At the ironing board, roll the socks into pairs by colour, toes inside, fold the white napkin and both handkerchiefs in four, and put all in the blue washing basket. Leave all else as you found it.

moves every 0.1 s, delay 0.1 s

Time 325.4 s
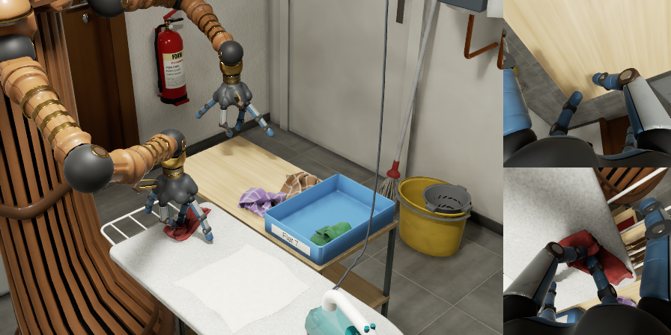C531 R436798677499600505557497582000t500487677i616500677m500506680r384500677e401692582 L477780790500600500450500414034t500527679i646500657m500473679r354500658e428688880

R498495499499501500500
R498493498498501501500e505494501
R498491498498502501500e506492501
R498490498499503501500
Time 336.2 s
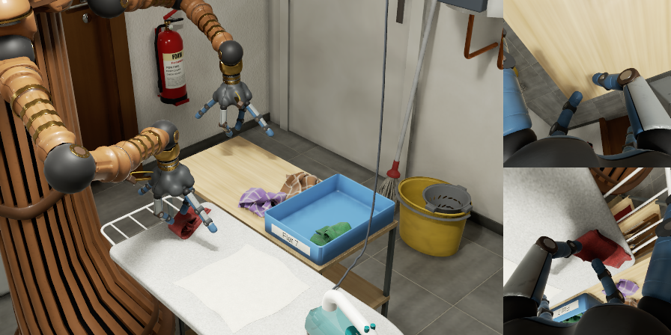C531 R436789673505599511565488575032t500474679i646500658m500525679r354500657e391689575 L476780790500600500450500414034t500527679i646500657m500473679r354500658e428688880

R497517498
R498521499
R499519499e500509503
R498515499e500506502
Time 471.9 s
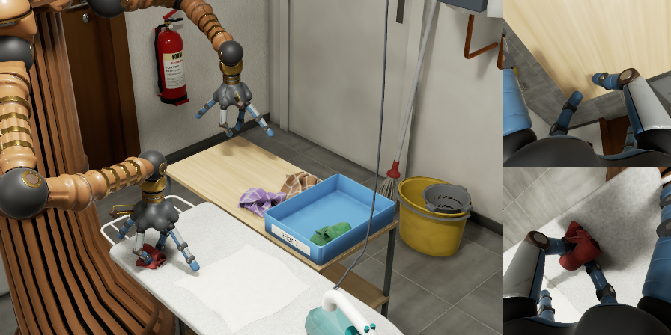C531 R423800643497600493556507582009t500466676i635500666m500495674r366500668e367698568 L477780790500600500450500414034t500527679i646500657m500473679r354500658e428687880

R499500500i492500505m500476480
R499499500i492500505r501500500
R499497500i492500505r503500502
R499493499501500500500i491500504r505500503
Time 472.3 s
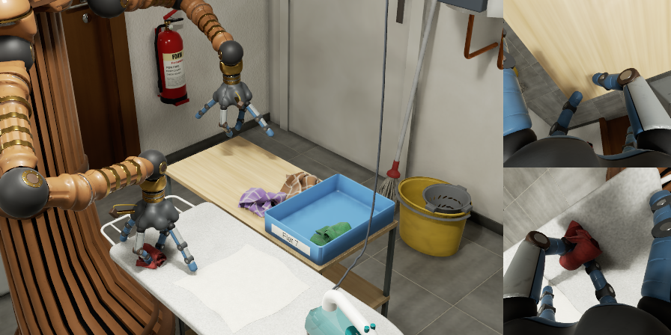C531 R424800643497600493556507582009t500466676i625500672m500495674r371500671e367698568 L477780790500600500450500414034t500527679i646500657m500473679r354500658e428687880

R499489499502500500500i492500504r506500503
R498486500r502500501
R498485500502499499500r502500501e499489496
R500485499r504500502
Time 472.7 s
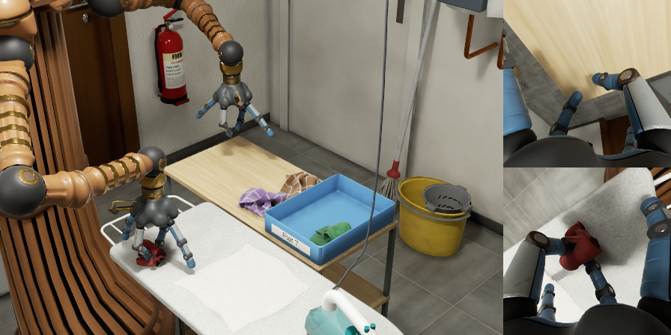C531 R423795644497600495556505583009t500466676i616500677m500495674r376500674e366694566 L476780790500600500450500414034t500527679i646500657m500473679r354500658e428688880

R500485499502498499500r504500502
R500484499502498499500
R500485499502498499500r502500501
R500487500502498499500r502500501
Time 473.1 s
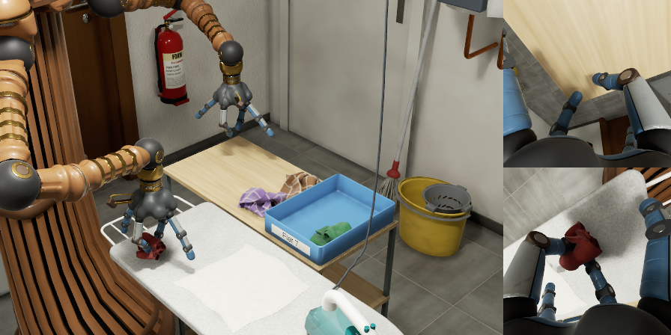C531 R424788643499600498554502584009t500466676i616500677m500495674r379500675e364690564 L477780790500600500450500414034t500527679i646500657m500473679r354500658e428688880

R500488500r502500501
R500491500501499499500
R500495500r502500500
hold
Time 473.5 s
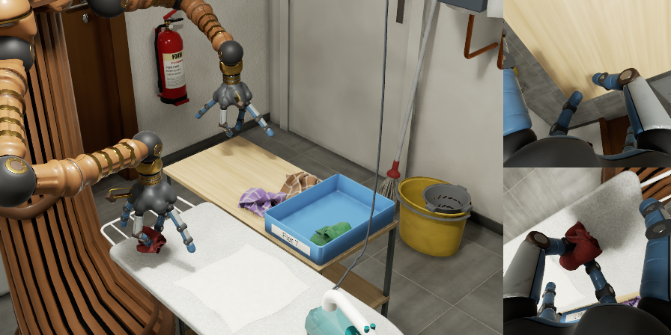C531 R425784643500600500552500585009t500466676i616500677m500495674r381500676e363688563 L477780790500600500450500414034t500527679i646500657m500473679r354500658e428688880

Rr502500500
Rr502500501
hold
R499499500
R502497502500499500500
R506494505500497500500
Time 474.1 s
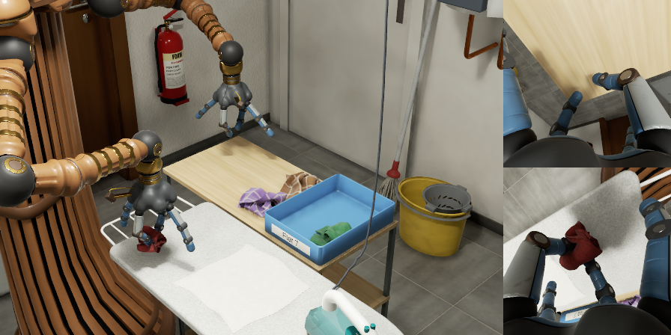C531 R425783644500600500552500585009t500466676i616500677m500495674r385500677e364688564 L476780790500600500450500414034t500527679i646500657m500473679r354500658e428688880

R513489510500493500500
R519484515500490500500
R525482518500489500500
R529482520500488500500
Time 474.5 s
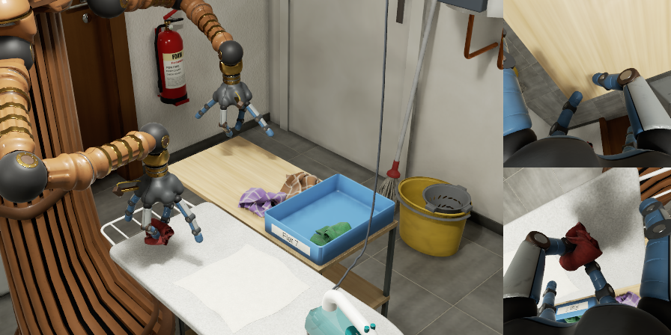C531 R432778649500600500542500591009t500466676i616500677m499495674r385500677e376684566 L476780790500600500450500414034t500527679i646500657m500473679r354500658e428688880

R531487521501487500500
R532494520501487499500e537492516
R533497518502487499500e534494517
R534497517502486500500e530497516
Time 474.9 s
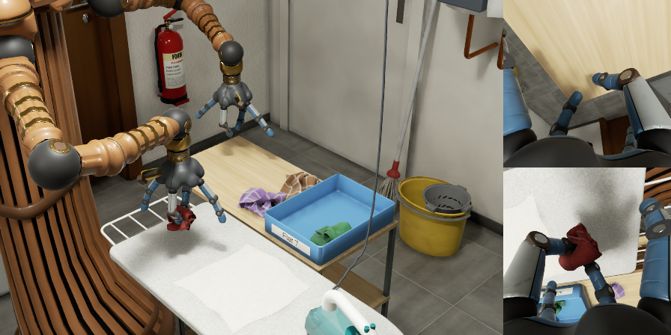C531 R447774658500600501523500597009t500467676i616500677m498495674r385500677e392681573 L477780790500600500450500414034t500527679i646500657m500473679r354500658e428687880

R535497516502486500500
R537497515502487499500
R538498513502487499500
R538498513502487499500
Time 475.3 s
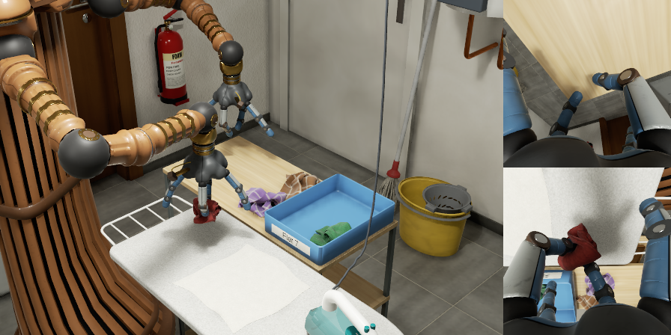C531 R464773665498600503502497600009t500467676i616500677m497495674r385500677e405680581 L477780790500600500450500414034t500527679i646500657m500473679r354500658e428687880

R538499513502487499500
R539499512502487499500e526498523
R539499512502487499500m504475481e526496524
R540498512502487499500
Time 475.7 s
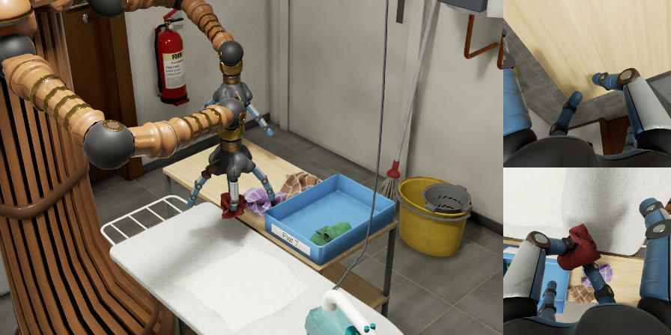C531 R482773671497600506481494598008t500467676i616500677m496495674r385500677e417680592 L477780790500600500450500414034t500527679i646500657m500473679r354500658e428688880

R540498512502486499500
R539498511502486499500m505475480
R539498511502487499500
R538500512502488499500e522502533
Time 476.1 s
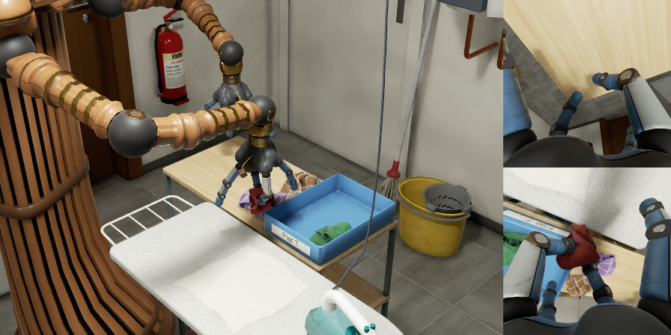C531 R500772676495600508461490592008t500467676i616500677m494494675r385500677e428681604 L477780790500600500450500414034t500527679i646500657m500473679r354500658e428687880

R538501512503489500500m506475480e522502536
R538502511504490501500e522504540
R537504511504491501500e521507544
R535506510504492501500e521506549
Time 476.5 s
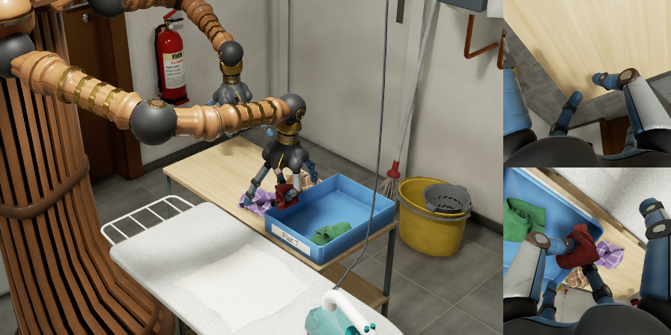C531 R518773681491599513446484583008t500467676i616500677m493494675r385500677e438682622 L477780790500600500450500414034t500527679i646500657m500473679r354500658e428687880

R531506508503493501500e517506550
R527505507502494500500e516506552
R520505505502495500500
R513504503501497500500
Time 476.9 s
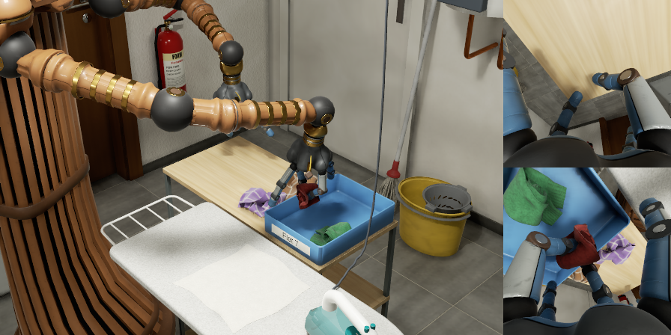C531 R532776686486598517438478575008t500467676i616500677m493494675r385500677e445684643 L477780790500600500450500414034t500527679i646500657m500473679r354500658e428687880

R506502501
R500500500500500499500
hold
hold
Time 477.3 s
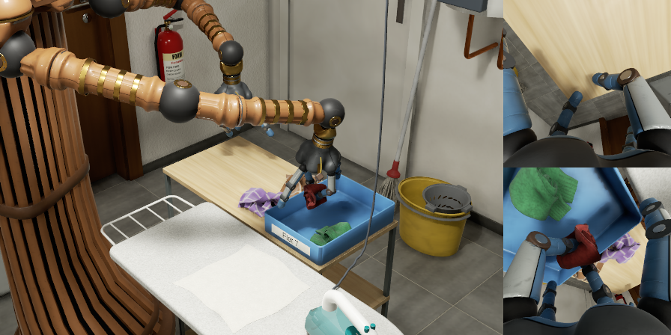C531 R535777686485597518437477574008t500467676i616500677m493494675r385500677e446684648 L477780790500600500450500414034t500527679i646500657m500473679r354500658e428687880

R498498499
hold
Ri494500502r504500501
Ri493500502r508500503
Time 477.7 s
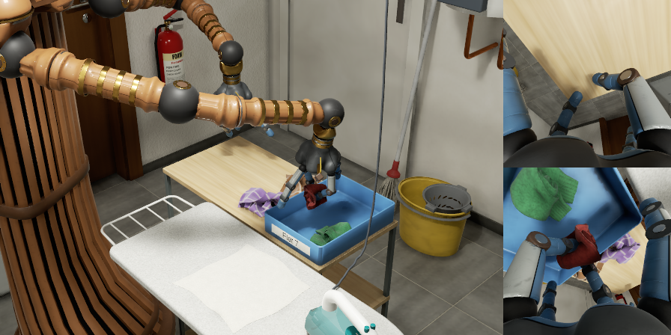C531 R535777686485597517437477574008t500467676i616500677m493494675r385500677e446684648 L477780790500600500450500414034t500527679i646500657m500473679r354500658e428687880

Ri492500503r508500503
Ri492500502r508500502
Ri493500502
Ri494500501r504500501
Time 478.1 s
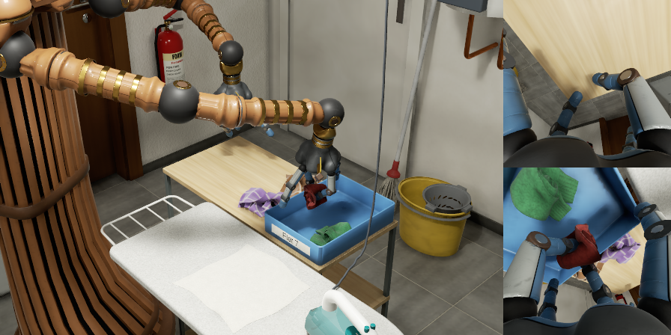C531 R535777686485597517437477574008t500467676i606500680m493494675r395500680e446684648 L477780790500600500450500414034t500527679i646500657m500473679r354500658e428687880

Ri495500501r505500501
Ri495500501r505500501
Ri495500500
Ri496500500r504500500
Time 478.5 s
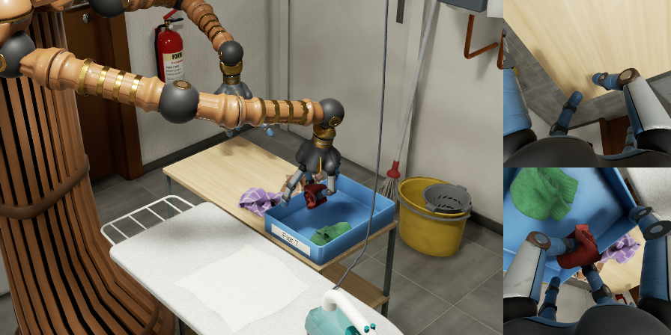C531 R535777686485597517437477574008t500467676i600500681m493494675r400500681e446684648 L477780790500600500450500414034t500527679i646500657m500473679r354500658e428687880

Ri496500500r504500500
Ri495500500r504500500
Ri495500500r504500500
Ri495500500r504500500
Ri495500500r504500500
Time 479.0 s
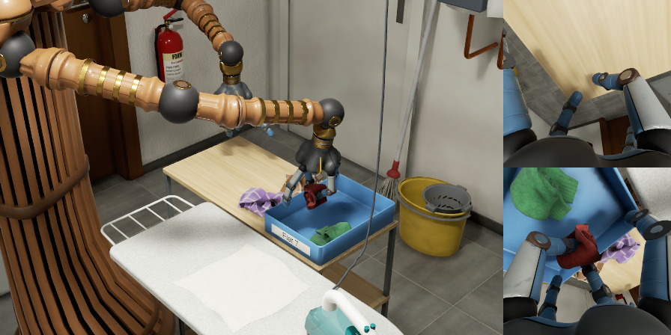C531 R535777686485597517437477574008t500467676i591500681m493494675r408500681e446684648 L477780790500600500450500414034t500527679i646500657m500473679r354500658e428687880

Ri495500500r504500500
R496498499i495500500r504500499
Ri496500499r504500499
Ri496500499r504500499
Ri496500499r505500499
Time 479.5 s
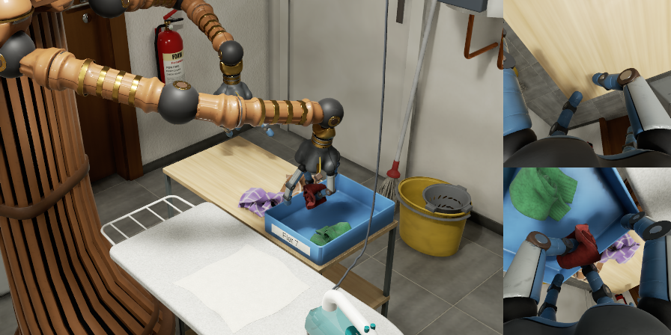C531 R534776686486597517437477574008t500467676i584500680m493494675r413500681e445684647 L477780790500600500450500414034t500527679i646500657m500473679r354500658e428687880

Ri495500499r505500499
Ri495500499r505500499
R498499499i495500499r505500499
R500499498499499499500r504500499
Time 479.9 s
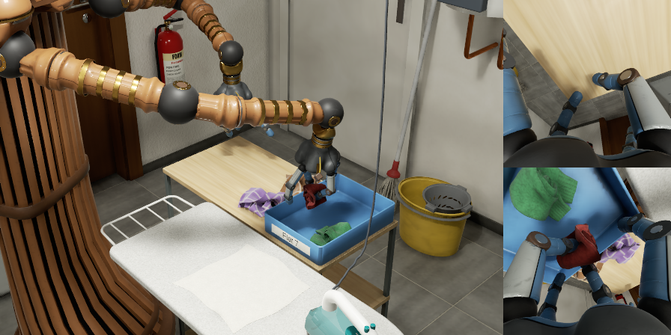C531 R534777686485597517437477574008t500467676i579500679m493494675r420500679e446684647 L477780790500600500450500414034t500527679i646500657m500473679r354500658e428687880

R502499497
R503498497499500499500
R502499498499500499500r501500500
R502499498499500498500
